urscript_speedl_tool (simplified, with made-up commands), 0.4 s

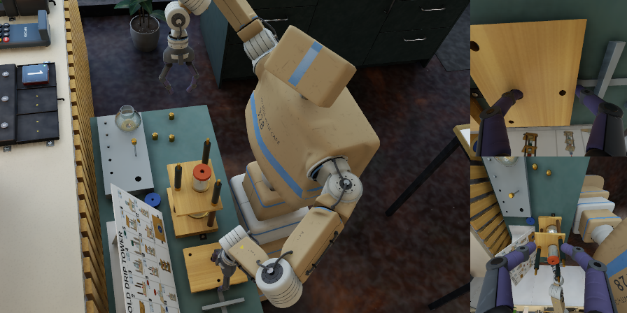R -35 1075 947, 8 94 -33, 97 0 24, 40, tips 0 -29 146, 0 28 146. L 129 1444 483, -17 98 -4, 24 0 -97, 82, tips 0 50 146, 0 -48 146. Base. Camera 1436, 11 83 55, 99 -13 0

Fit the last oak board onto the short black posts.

right: speedl(in_tool([0.000, 0.000, 0.000, 0.00, 0.00, 0.00]), a=5)
right: rq_move(174)
right: set_thumb([0.000, 0.000, 0.000])
right: set_index([0.000, 0.000, 0.000])
left: speedl(in_tool([-0.004, 0.000, -0.016, 0.00, 0.00, 0.00]), a=5)
left: rq_move(128)
left: set_thumb([0.000, -0.067, -0.009])
left: set_index([0.000, 0.088, -0.022])
set_base([0.000, 0.000, 0.000])
